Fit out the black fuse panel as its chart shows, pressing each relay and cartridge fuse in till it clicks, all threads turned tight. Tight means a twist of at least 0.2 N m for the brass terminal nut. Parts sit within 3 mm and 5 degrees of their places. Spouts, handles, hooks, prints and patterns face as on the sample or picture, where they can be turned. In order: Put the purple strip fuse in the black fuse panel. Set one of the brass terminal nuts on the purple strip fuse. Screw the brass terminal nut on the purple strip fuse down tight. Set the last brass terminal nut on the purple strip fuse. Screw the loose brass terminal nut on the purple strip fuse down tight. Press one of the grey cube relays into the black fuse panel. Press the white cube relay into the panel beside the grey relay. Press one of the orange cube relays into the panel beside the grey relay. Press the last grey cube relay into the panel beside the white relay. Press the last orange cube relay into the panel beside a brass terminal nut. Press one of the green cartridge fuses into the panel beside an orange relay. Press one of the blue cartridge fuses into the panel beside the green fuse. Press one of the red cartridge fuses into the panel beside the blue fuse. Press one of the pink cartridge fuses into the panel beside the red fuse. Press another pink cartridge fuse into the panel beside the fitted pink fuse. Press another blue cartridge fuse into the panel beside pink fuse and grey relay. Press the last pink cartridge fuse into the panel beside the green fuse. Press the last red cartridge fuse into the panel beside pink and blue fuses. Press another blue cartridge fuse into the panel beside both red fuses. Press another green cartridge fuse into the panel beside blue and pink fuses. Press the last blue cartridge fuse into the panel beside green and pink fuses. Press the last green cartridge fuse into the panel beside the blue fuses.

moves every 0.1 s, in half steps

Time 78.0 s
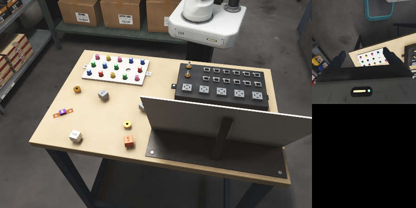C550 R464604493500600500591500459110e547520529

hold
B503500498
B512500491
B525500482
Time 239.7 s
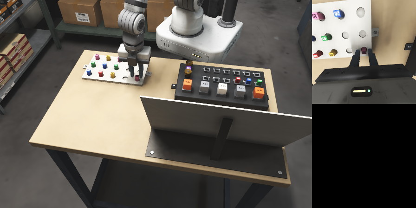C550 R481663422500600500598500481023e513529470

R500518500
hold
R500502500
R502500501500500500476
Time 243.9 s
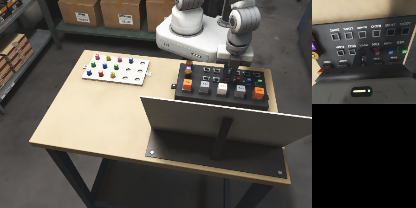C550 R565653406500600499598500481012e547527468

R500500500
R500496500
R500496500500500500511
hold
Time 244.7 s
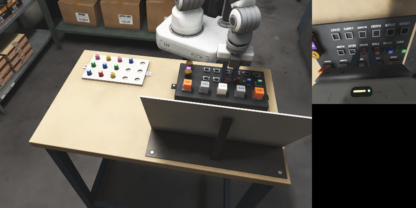C550 R564652406500600500598500481023e547527469

R485456506500500500503
R456454519
R428468532
R405488541
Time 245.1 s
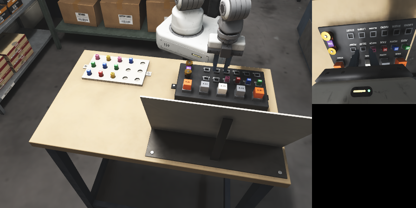C550 R554644410500600499598500481026e542524478

R397502545
R394510548
R394510548
R394510548
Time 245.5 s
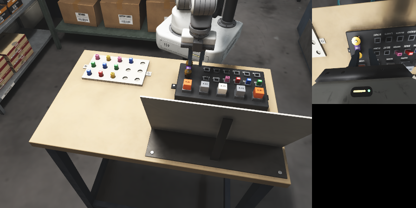C550 R533646420500600499598499481026e536522486

R394510545
R394510545
R394508545
R393508547
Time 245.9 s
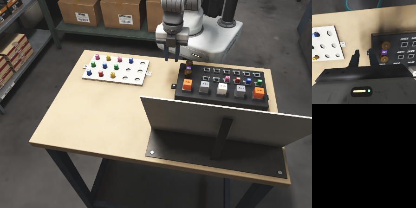C550 R512647429501600499598499481026e533521491

R393510547
R393510547
R394510545
R393510547
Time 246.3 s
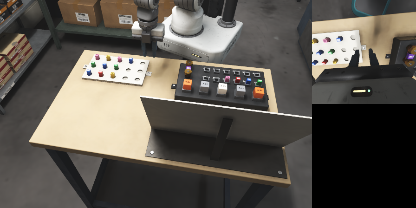C550 R491649438501600499598499481026e528521491

R391510546
R391510546502498501500
R395512544
R406522540
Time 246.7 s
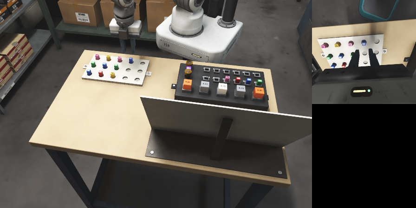C550 R470652447501600499598499482026e519523489

R421532534
R450538521
R474538510
R493526502
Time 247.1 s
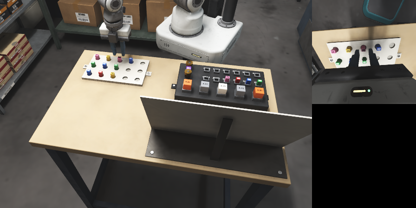C550 R461659451500600500598500482026e509526485

hold
hold
hold
R499508502500502500500
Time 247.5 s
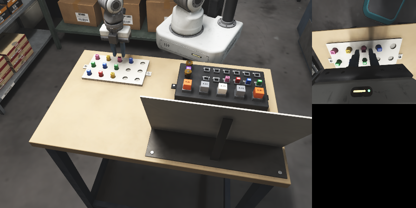C550 R461659451500600500598500482026e508526484

R499516502500502500497
R499522502500502500500
R500522500
R500516500
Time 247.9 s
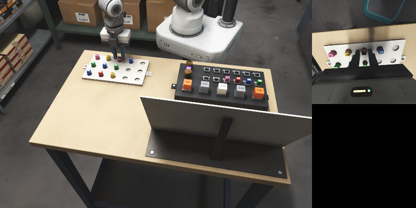C550 R461664451500600500598500481023e505528482

R500510500
hold
hold
R498500499500500500476
hold
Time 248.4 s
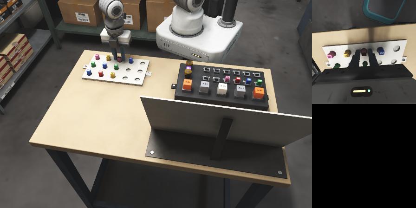C550 R461665451500600500598500481023e504528482

R500500500
hold
hold
hold
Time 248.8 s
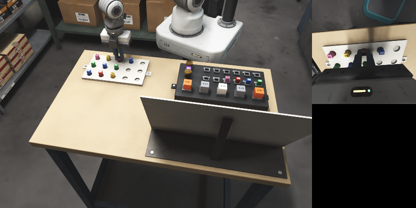C550 R461665451500600500598500481012e504528482

R500494500
R505472497
R516448493
R546440481
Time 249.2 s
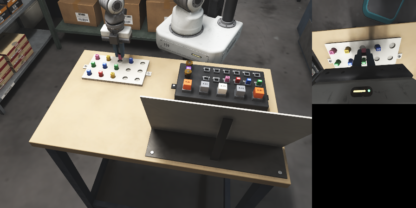C550 R463658450500600500598500481012e509526484

R576448466
R598464456
R606476452
R609482452
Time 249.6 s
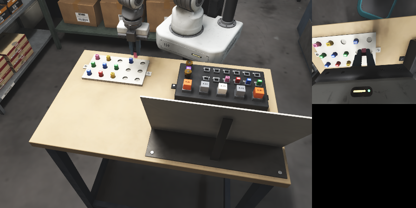C550 R482651442499600500598501481012e522522488

R610484450
R610484450
R608484449
R608484449
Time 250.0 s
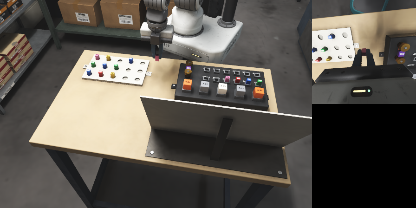C550 R504647431499600500598501481012e530521491

R608484449
R610484450
R608484449
R608484449
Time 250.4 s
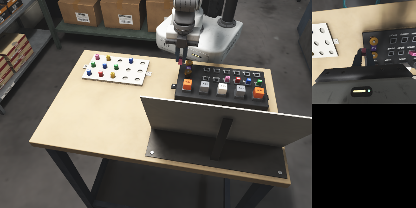C550 R526644422499600500598501481012e534521490

R608484449
R608484449498498499500
R607490450
R596510454
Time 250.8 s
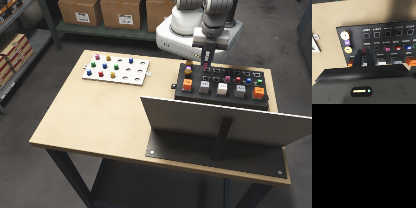C550 R547641412499600499598501482012e538522484

R580530462
R549544475
R522544489
R504528495
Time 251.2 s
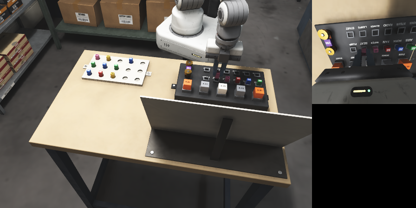C550 R556649408500600500598500482012e543525474

hold
hold
hold
R500506500
R500514500500502500500
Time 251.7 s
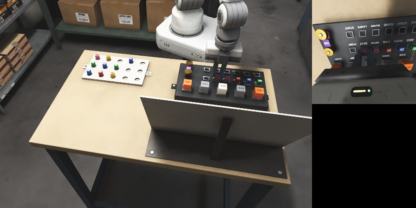C550 R555650408500600499598500482012e543525473

R500520500
R500522500
R500526500
R500530500
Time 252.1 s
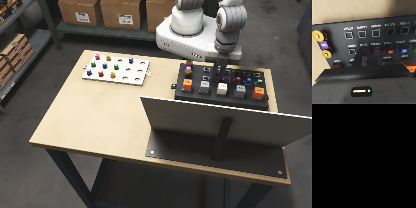C550 R555653408500600499598500481013e543526471

R500524500
hold
hold
R500510500
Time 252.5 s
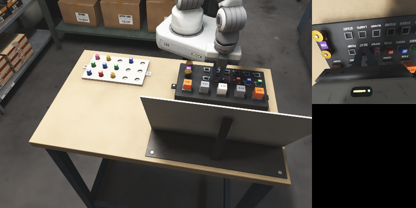C550 R555653408500600499598500481012e543526470

R500500500
R500496500
R500496500500500500511
hold
hold
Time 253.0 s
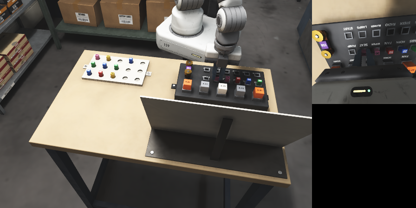C550 R555653407500600499598500481016e543526471

hold
R499494502
R495474503
R487452507502500501503
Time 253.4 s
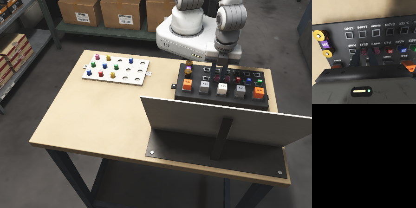C550 R555651408500600500598500481023e543525473

R460450521
R430464536500500500500
R404488548
R396504552
